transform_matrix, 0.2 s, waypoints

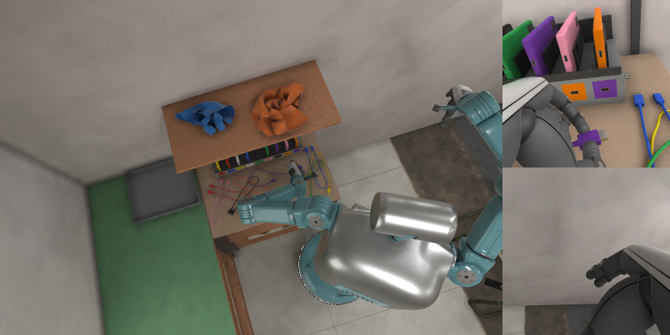R 472 -23 654, 0 0 -100, 100 0 0, 96, tips 15 -12 123, 21 106 124, 4 106 125. L 323 394 41, 45 -23 -87, -47 -88 -1, 4, tips 18 -33 106, 19 -60 108, 7 -45 63. Base. Camera -225 274 1653, 27 21 -94, 39 -92 -9
right matrix: -0.001 1.000 -0.003 0.472 1.000 0.001 -0.002 -0.023 -0.002 -0.003 -1.000 0.654; gripper: 0.096; thumb: 0.015 -0.012 0.123; index: 0.021 0.106 0.124; middle: 0.004 0.106 0.125
left matrix: 0.763 -0.469 0.445 0.323 -0.408 -0.883 -0.231 0.394 0.502 -0.005 -0.865 0.041; gripper: 0.004; thumb: 0.018 -0.033 0.106; index: 0.019 -0.060 0.108; middle: 0.007 -0.045 0.063
base: 0.000 0.000 0.000

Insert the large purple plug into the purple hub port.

left matrix: 0.843 -0.224 0.490 0.331 -0.196 -0.975 -0.108 0.385 0.501 -0.005 -0.865 0.041; gripper: 0.000; thumb: 0.018 -0.036 0.104; index: 0.019 -0.057 0.106
